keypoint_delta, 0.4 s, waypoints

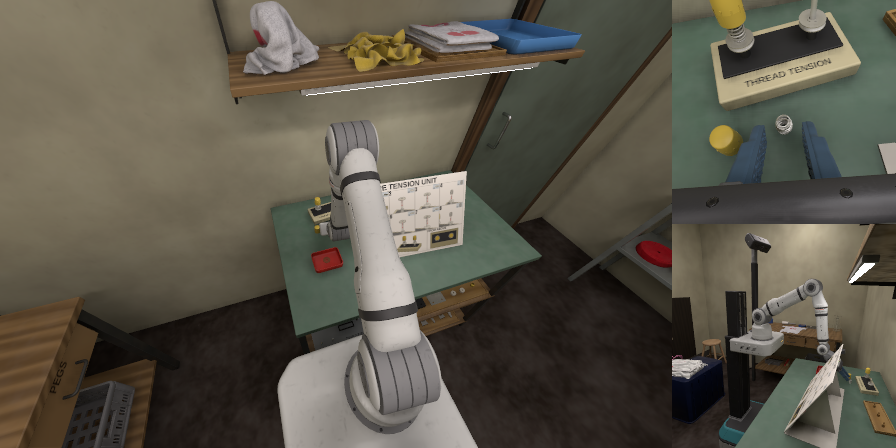R -21 774 690, -15 70 70, 98 0 20, 32. Base. Head -18 48. Camera 809, 0 74 67, 100 0 0

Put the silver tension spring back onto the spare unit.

R495515522506501500495501498 B500500500
